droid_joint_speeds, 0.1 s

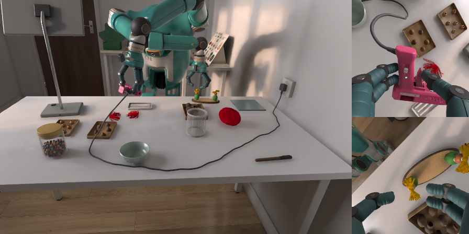R joints 102 -12 -78 76 76 -88 48, 251 247 81, 1 0 -100, 51 86 1, 48, tips 0 -33 129, 12 32 131, -12 32 130. L joints 128 25 -121 64 -42 49 -74, 601 -47 176, 13 -23 -96, -49 -86 14, 36, tips 0 27 146, 12 -27 147, -12 -27 147. Torso joints 441. Base. Camera 1417 193 452, -90 -5 -43, -7 100 3

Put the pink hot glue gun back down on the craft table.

[-0.03, -0.02, 0.09, -0.03, -0.01, -0.09, 0.60, 0.62, 0.000, 0.000, 0.000, 0.000, 0.000, 0.000, 0.000, 0.000, 0.000, 0.00, 0.00, 0.00, 0.01, 0.00, 0.00, 0.00, 0.83, 0.000, 0.000, 0.000, 0.000, 0.000, 0.000, 0.000, 0.000, 0.000, 0.000, 0.000, 0.000, 0.00]
